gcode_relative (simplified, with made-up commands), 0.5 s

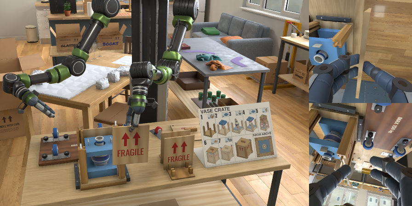R 555 -385 277, -20 69 -70, -83 -50 -25, 30, tips 0 -24 145, 12 23 146, -12 23 146. L 730 42 332, 2 -26 -97, 93 36 -8, 0, tips 0 10 145, 12 -7 147, -12 -7 146. Base. Camera 1874 274 952, -91 -11 -40, -13 99 2

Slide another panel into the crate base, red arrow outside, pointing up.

T1 G91 G1 X0.0 Y0.0 Z0.0 A0.0 B0.0 C0.0 S30.0
T2 G91 G1 X-24.7 Y-97.9 Z52.8 A-0.7 B-0.2 C0.0 S0.0
